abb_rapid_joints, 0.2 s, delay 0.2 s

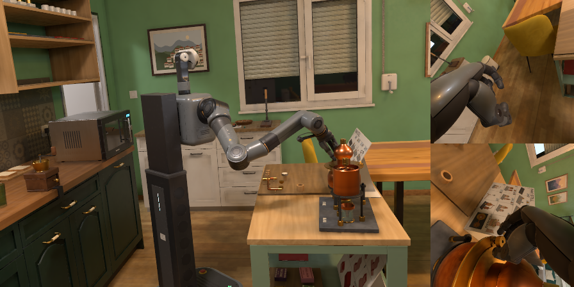R joints -23 44 48 111 69 -74 -60, 375 -645 1007, 24 -41 -88, 86 50 0, 27, tips 17 25 124, 26 69 125, 6 68 124, -13 40 66. L joints 10 37 10 126 39 -97 13, 521 351 1056, 0 0 -100, -100 9 0, 17, tips 17 -23 108, 26 -69 109, 6 -44 75, -13 -40 67. Torso joints 700. Base. Camera -1166 -1653 1464, 63 75 -20, 75 -65 -8
T_ROB_R: MoveAbsJ [-23.2,43.5,47.6,111.3,68.6,-74.0,-60.5], vmax, fine, tool0;
T_ROB_R: g_MoveTo 27.5;
T_ROB_R: Set_thumb [17.0,24.8,123.9];
T_ROB_R: Set_index [25.5,69.1,125.0];
T_ROB_R: Set_middle [5.6,68.4,124.4];
T_ROB_R: Set_ring [-13.1,40.4,66.5];
T_ROB_L: MoveAbsJ [10.3,37.5,9.8,126.0,39.3,-97.0,13.2], vmax, fine, tool0;
T_ROB_L: g_MoveTo 16.8;
T_ROB_L: Set_thumb [17.3,-23.3,108.1];
T_ROB_L: Set_index [26.0,-69.2,108.7];
T_ROB_L: Set_middle [5.6,-44.0,74.7];
T_ROB_L: Set_ring [-13.1,-40.4,66.5];
Set_torso [699.7];
Set_base [0.0,0.0,0.0];

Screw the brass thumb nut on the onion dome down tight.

T_ROB_R: MoveAbsJ [-23.4,42.0,45.5,114.7,60.1,-71.9,-50.3], vmax, fine, tool0;
T_ROB_R: g_MoveTo 5.5;
T_ROB_R: Set_thumb [17.0,31.9,122.9];
T_ROB_R: Set_index [25.0,63.6,124.5];
T_ROB_R: Set_middle [5.6,64.4,123.9];
T_ROB_R: Set_ring [-13.2,40.4,66.6];
T_ROB_L: MoveAbsJ [10.3,37.5,9.8,125.9,39.4,-96.9,13.2], vmax, fine, tool0;
T_ROB_L: Set_thumb [17.4,-22.6,108.1];
T_ROB_L: Set_index [26.0,-68.7,108.6];
T_ROB_L: Set_middle [5.6,-44.0,74.8];
T_ROB_L: Set_ring [-13.3,-40.2,66.0];
